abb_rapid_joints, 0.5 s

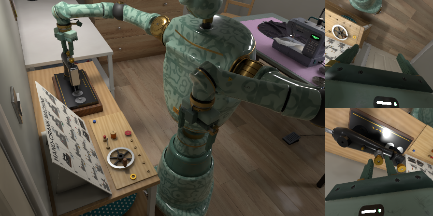R joints 47 88 -37 80 126 -113 6, 374 -625 293, 2 1 -100, -39 92 0, 33. L joints 138 63 -115 131 146 -107 98, 338 258 381, 0 0 -100, 0 100 0, 110. Torso joints 366. Base. Camera 802 599 940, -53 -57 -63, -77 64 7
T_ROB_R: MoveAbsJ [46.8,88.5,-36.8,80.2,126.1,-113.5,5.7], vmax, fine, tool0;
T_ROB_R: g_MoveTo 32.7;
T_ROB_L: MoveAbsJ [137.7,62.5,-114.9,131.5,146.0,-106.5,98.2], vmax, fine, tool0;
T_ROB_L: g_MoveTo 110.0;
Set_torso [365.7];
Set_base [0.0,0.0,0.0];

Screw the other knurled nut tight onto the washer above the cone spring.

T_ROB_R: MoveAbsJ [45.0,88.1,-34.6,80.0,126.0,-114.1,-57.2], vmax, fine, tool0;
